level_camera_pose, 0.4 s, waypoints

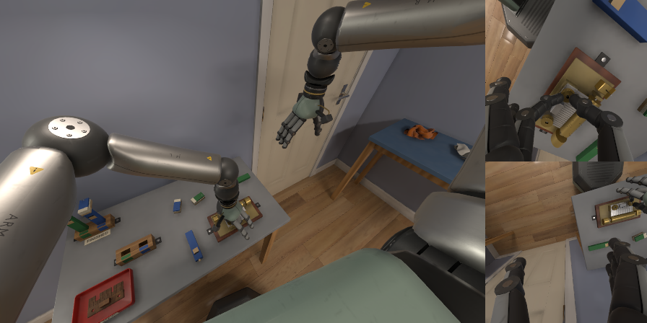R 205 347 467, 0 100 0, -94 0 -34, 126, tips 0 -75 145, 23 74 147, 0 74 147, -23 74 147. L -49 630 285, 0 100 0, -87 0 50, 7, tips 0 14 143, 23 -88 140, 0 -11 145, -23 -84 142. Base. Camera 697, 0 71 70, 100 0 0
R551587367500600500406500466126t500500500i500500500m500500500r500500500 L488657321500600500413500550007t500500500i500500500m500500500r500500500 B500500500

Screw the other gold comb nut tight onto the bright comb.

L488658321500600500486500599000t500492497i500507504m500513494r500505503
